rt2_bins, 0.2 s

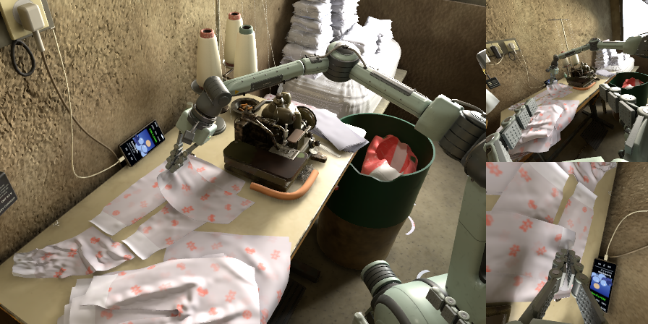R 730 -459 843, 51 -6 -86, 65 -63 42, 2. L 468 128 1018, 11 -99 -7, -99 -10 -6, 116. Camera 752 368 1536, -19 -74 -65, -97 24 1

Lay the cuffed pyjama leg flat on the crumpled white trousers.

0 132 125 128 127 126 129 255 128 128 128 128 128 128 0
